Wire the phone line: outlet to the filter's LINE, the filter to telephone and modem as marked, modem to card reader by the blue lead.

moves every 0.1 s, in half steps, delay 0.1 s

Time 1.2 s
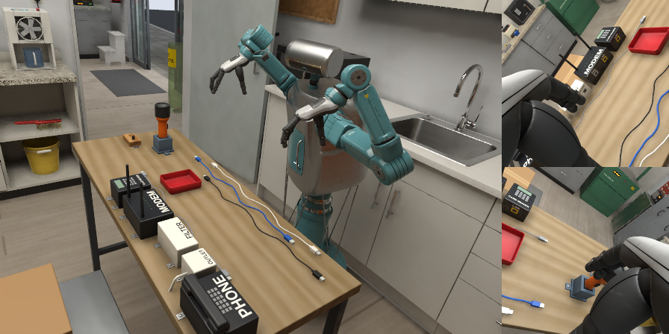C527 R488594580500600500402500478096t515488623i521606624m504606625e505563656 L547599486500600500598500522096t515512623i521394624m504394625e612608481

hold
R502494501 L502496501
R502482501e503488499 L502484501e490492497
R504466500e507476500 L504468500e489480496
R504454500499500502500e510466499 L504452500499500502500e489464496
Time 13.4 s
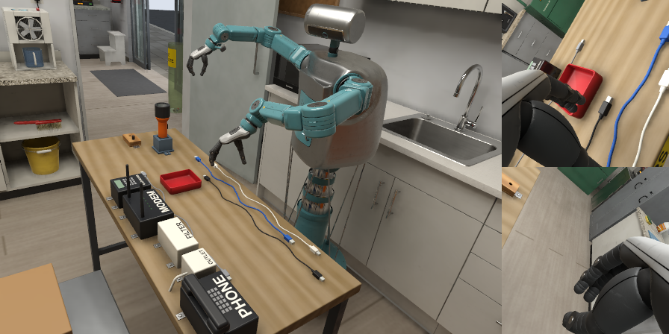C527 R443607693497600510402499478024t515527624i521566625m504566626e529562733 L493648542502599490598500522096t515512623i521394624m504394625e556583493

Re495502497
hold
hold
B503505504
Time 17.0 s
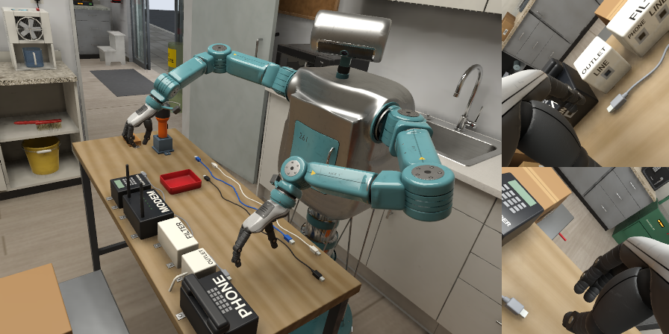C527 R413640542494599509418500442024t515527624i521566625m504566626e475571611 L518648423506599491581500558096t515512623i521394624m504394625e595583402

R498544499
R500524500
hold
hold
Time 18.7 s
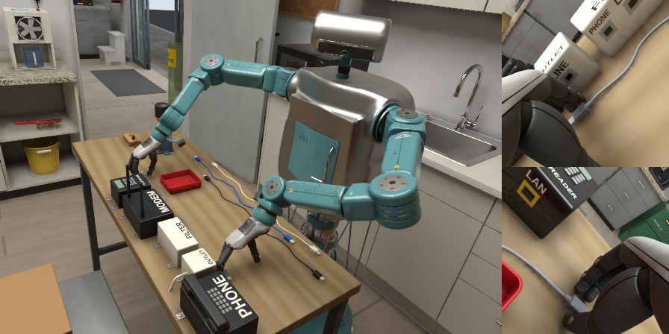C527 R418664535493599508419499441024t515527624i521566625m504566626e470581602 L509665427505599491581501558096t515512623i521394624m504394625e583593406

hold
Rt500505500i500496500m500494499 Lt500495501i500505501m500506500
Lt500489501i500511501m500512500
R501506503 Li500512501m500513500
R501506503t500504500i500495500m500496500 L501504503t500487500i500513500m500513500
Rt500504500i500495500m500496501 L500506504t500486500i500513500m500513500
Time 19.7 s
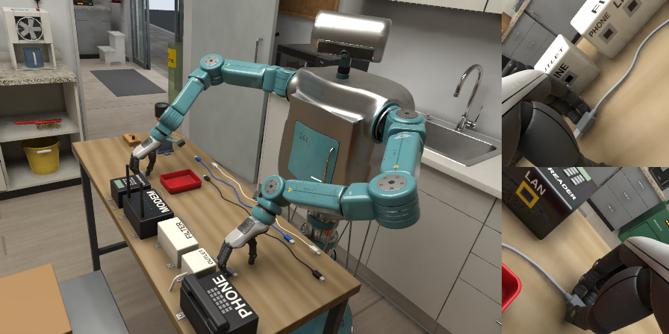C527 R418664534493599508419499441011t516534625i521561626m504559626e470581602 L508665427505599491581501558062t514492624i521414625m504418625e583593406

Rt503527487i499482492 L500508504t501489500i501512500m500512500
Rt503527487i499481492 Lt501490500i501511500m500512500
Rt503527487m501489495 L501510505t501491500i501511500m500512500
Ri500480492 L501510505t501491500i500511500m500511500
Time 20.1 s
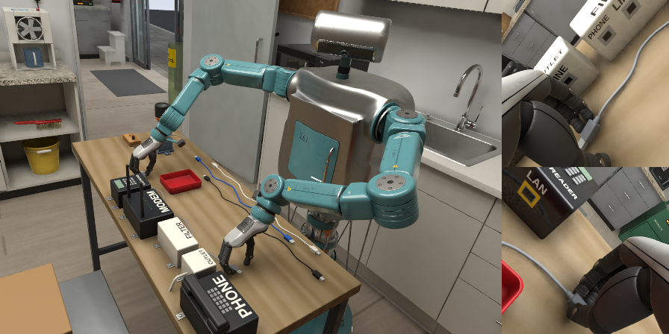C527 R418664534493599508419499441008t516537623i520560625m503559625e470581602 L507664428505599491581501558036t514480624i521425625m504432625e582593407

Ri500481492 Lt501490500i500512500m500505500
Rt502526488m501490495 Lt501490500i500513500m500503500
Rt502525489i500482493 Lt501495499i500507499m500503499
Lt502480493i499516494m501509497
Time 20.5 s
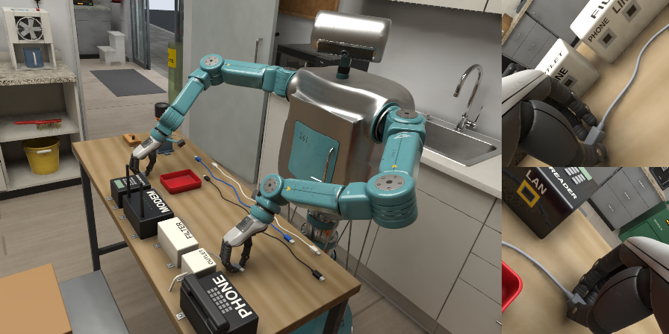C527 R418664534493599508419499441008t516537623i520560625m503559625e470581602 L507664428504599491581502558017t515469624i521434626m504441625e582593407

Rt502524490i499483493m501491496 Lt504467485i499525489m501516494
Rt502523490i499484493 L506510501502500497500t505464482i499526488m501516493
Lt504465482i498523490m501516493
Ri500484494
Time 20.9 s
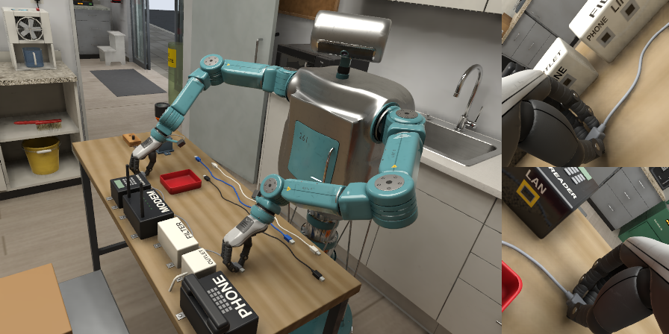C527 R418664534493599508419499441008t516536623i520560625m504559625e470581602 L507664428505599491581501558008t516466623i523441624m504445625e582593407

Rt501523490 Lt504467484i497519492
Lt505469486i492512495m496515493
Lt506473489i492507497m495513494
Lt506477491i495506497m495512494
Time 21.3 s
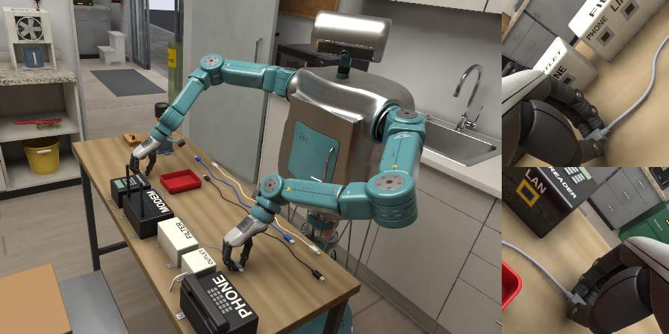C527 R418664535493599508419499441008t516537623i521560625m504559625e470581602 L507664428505599491581501558007t514467624i525445624m510444626e582593407

Lt506479492i497505498
Lt506479492m499511495
L503508499t506480492
Lt505481493
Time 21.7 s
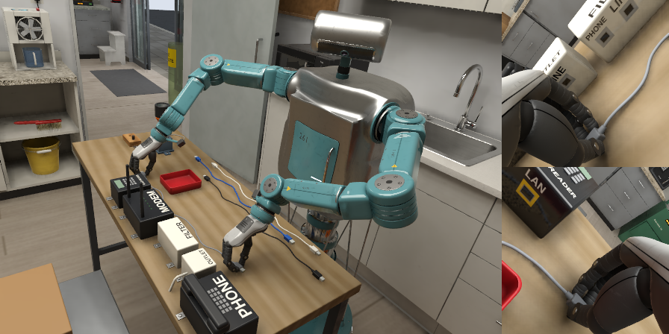C527 R418664535493599508419499441008t516537623i521560625m504559625e470581602 L507664429505599491581501558008t515466624i521441624m504445625e582593407

hold
Lt503480492m501509496
R504500498501498498500 L503506499501502498500
R509490492501494498500e500488500 L503498499501506498500
R517474482500486500500e503480506 L503486499501514498500t503479492i500509497m501510495
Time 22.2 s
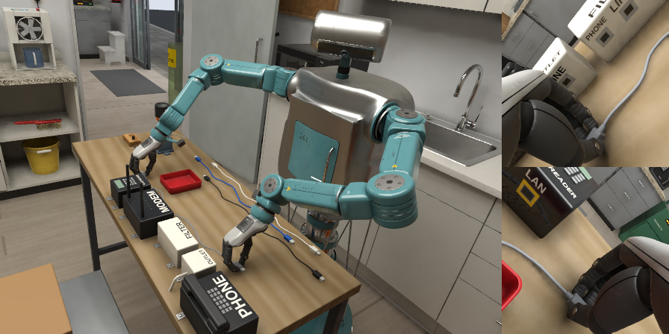C527 R419664535494599508419500441008t516536623i521560625m504559625e470581602 L507664429505599492582500558008t516466623i520441624m504445625e582593407

R530450469500476500500t502522491m501490495e504482509 L502468501500522500500
R541430457498466499500e507480516 L499450502499532502500
R549412448498458499500 L499440502500538500500
R553404441498454499500 L500432500500544500500
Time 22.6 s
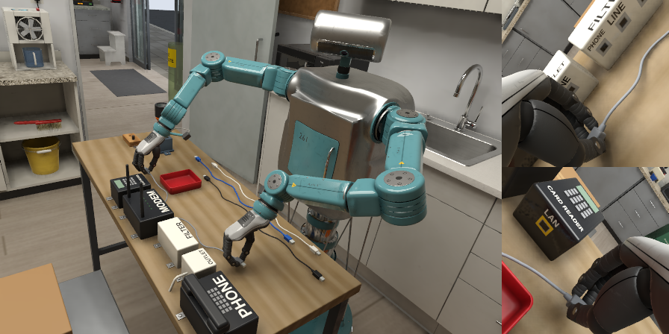C527 R424655529493599507430500429008t515536623i522559625m505559625e471577604 L508659429504599491590500545008t517466623i521440625m504445625e586588405

R558404436498452499500 L501430503502546501500
R564414431498450499500i499486495 L499432502501546503500
R574434425498448499500 L499436502501546503500e532456493
R582464418498446499500e485478454 L501442503500546500500
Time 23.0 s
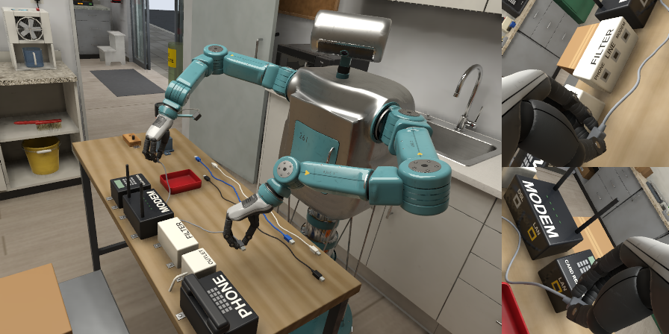C527 R436636516491600503457499410008t515536624i522559625m505559625e471571603 L507645429500600490599501514008t517466623i521440625m504445625e593580402

R587496414497448501500t502519492i498488495m499492496e481490441 L501454503500544500500t500480492m500511494
R590520413497450501500t500512496i499495498m499493497e480500431 L502470504500544500500
R591534414498452499500t500511496e481508422 L507490504500546500500
R590536413498452499500t500512496i499493497m501492496 L508508507499546502500
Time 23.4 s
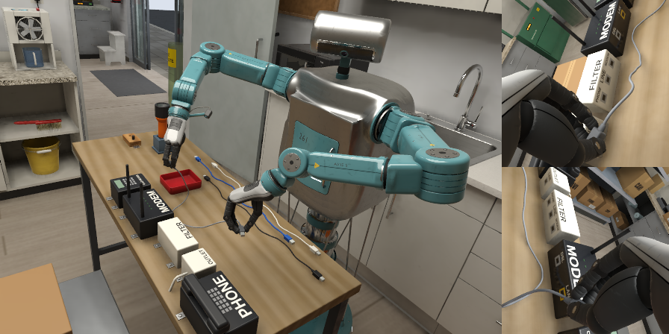C527 R454633498490600498493498400005t517538623i521557625m504559625e468568592 L507635430497599490598501482008t517466623i521440625m504446625e598573401

R590538413498452499500t499511496i499494497 L511532509500546500500
R590536413498452499500t499513495i499492497m501490496 L511550509500546500500
R589536415498454499500t499515495e499534407 L507560508501546503500
R586540416497454501500t500517494i500490497e506540402 L500562507501546503500
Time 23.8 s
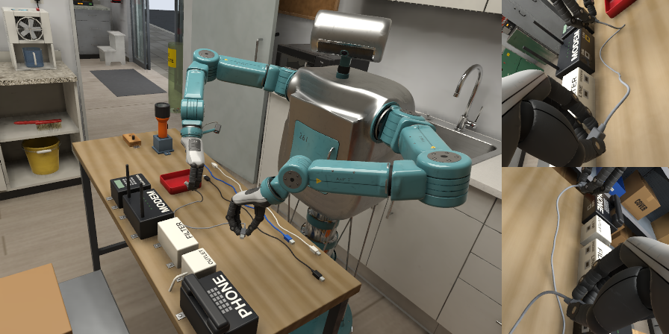C527 R473640480492600495528497404006t517537623i521557624m504559624e465573574 L509640432494599492587502451008t517466623i521440625m503446625e599576401

R574546416496452500500e514554400 L492558502499544502500
R556550424496454500500i500490496m501490495 L484552500500540500500
R527550442498462499500t499517493m501489495 L480542498500532500500
R504542461497474501500 L483530497499524502500
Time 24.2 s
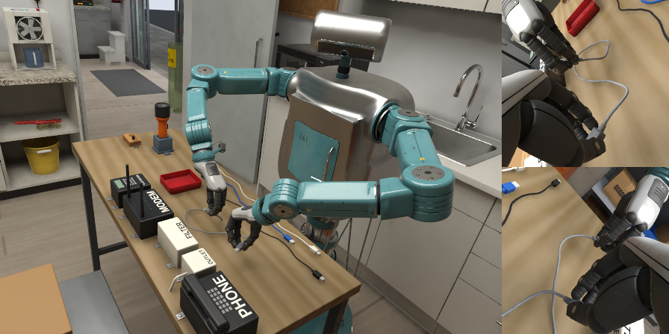C527 R488649463495599491558495418005t517538623i521557625m504559625e468583554 L508652432491599495569503427008t517466623i521440625m503446625e594585402

R496528479497486501500t499516494 L489516498499514502500t499480492
R496514491499494502500t498515494i499491496m500490495 L496506500
Rt498513495i499493497 L498502499498502499500
Rt497508497i499496498m500492496
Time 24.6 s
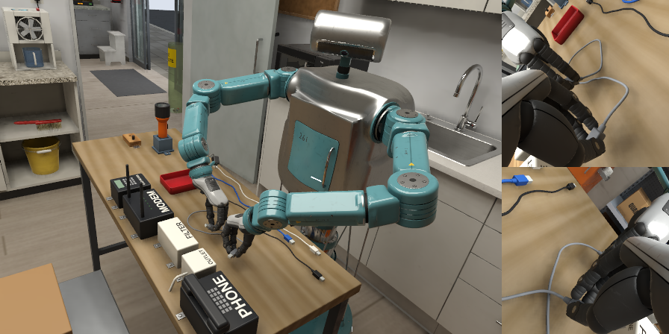C527 R489656457496599490568495427005t517538623i522557625m505559625e471591547 L505656432489599496560503420008t516466623i521440625m503445625e590589403

Ri499496499
hold
Rt498511496i499495498m501492496
L496500495500506500500
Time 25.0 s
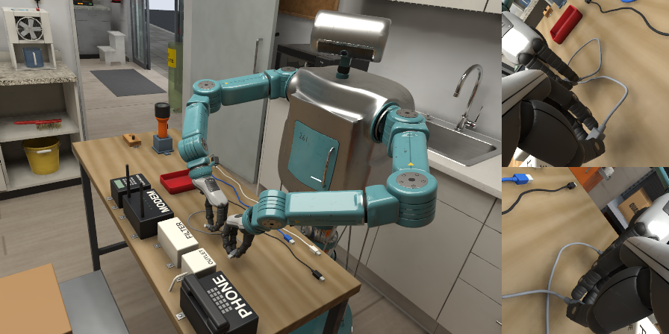C527 R489656457496599490568495427006t516537623i521557625m504558625e471591546 L505656432490599496559502419008t516466623i521440625m503445625e590589404

R498500499 L492500491503514499500
R491502492t498512496 L483502485504524498500
R480502483 L477502480504532498500i500509497m502512494
R463504472t498513495i500494498m500491495 L470502476504536498500
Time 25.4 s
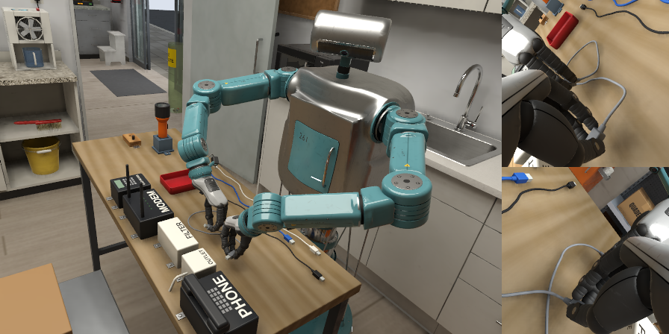C527 R488656456496599489568495427006t516537623i520557624m505558625e471591546 L504656430490600498552503414008t516466623i521440625m503445625e586591405

R452506463 L468502475504536498500
R458504469t498514495 L471502478503526499500
R474502480t498517494i500492497m500490495 L476502481502514501500
R485498489 L483500485
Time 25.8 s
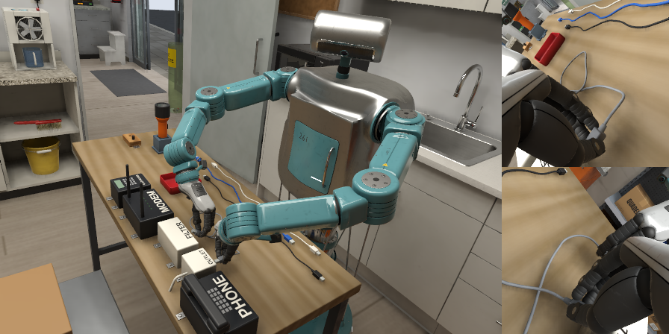C527 R479657450496599490568495427006t516537623i521557624m504558625e476595538 L497657425492600504529506404008t516466623i521440625m506445626e571595413

R489500491t498513495i500494498 L487500490
R491500492 L490500494498500499500m499513492
R490500494 L492500493
Rt497514495i499492497 L493500496
